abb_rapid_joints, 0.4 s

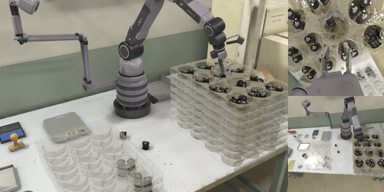R joints -15 28 91 20 52 -67, 464 175 1128, 12 30 -95, 94 -33 1, 41. Camera 1274 -704 1621, -76 46 -46, 52 85 0
MoveAbsJ [-14.5,27.7,91.1,19.8,51.6,-67.4], vmax, fine, tool0;
g_MoveTo 41.0;

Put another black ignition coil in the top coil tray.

MoveAbsJ [-8.1,18.3,104.6,16.0,42.8,-56.6], vmax, fine, tool0;
g_MoveTo 48.2;
